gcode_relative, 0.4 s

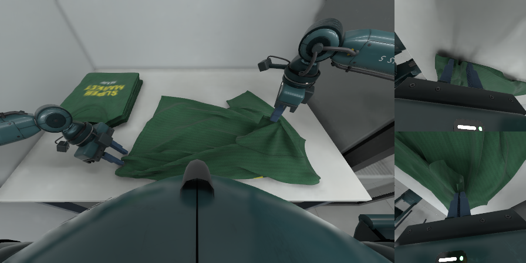R 415 -237 955, 0 0 -100, 88 -47 0, 3. L 345 259 829, -2 -42 -91, 100 -5 1, 30. Base. Head 0 52. Camera 104 0 1279, 61 0 -79, 0 -100 0

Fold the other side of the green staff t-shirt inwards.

T1 G91 G1 X0.0 Y0.0 Z0.0 A0.0 B0.0 C0.0 S0.0
T2 G91 G1 X1.2 Y-7.7 Z3.9 A9.9 B-0.4 C3.0 S26.0
